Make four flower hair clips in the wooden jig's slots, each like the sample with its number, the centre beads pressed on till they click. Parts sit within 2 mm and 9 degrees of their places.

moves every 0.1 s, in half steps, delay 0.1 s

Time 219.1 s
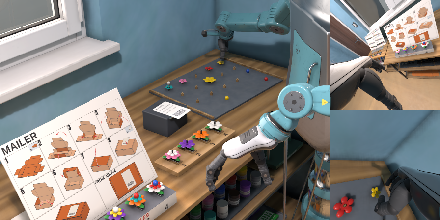C529 R552734774500600500517500598020t517522607i517572608m506543574e595665697 L534672471500600499600500502096t515512623i521394624m504394625e625610444

hold
hold
R498510499
R498522499
R498528499
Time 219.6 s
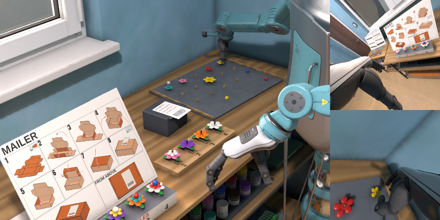C529 R552735774500600500517500599020t517522607i517572608m506543574e594666697 L534672471500600499600500502096t515512623i521394624m504394625e625610444

R497528501
R498526499
R500522500
R502514501
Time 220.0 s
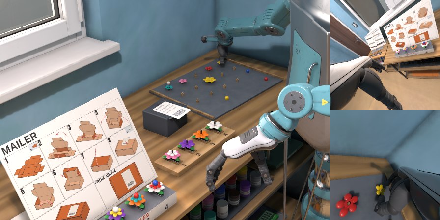C529 R552742774500600500517500599020t517522607i517572608m506543574e590666696 L534672471500600499600500502096t515512623i521394624m504394625e625610444

R500504500
R500500500
hold
hold
Rt500505500i500495500
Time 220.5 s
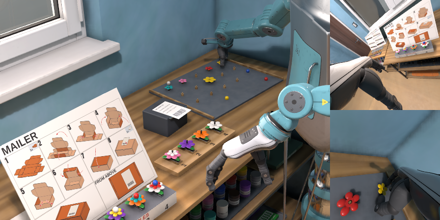C529 R552742774500600500517500599020t517522607i517571608m506543574e589666696 L534672471500600500600500502096t515512623i521394624m504394625e625610444

hold
Ri501495500
Rt500502500i501495500
Ri501495500
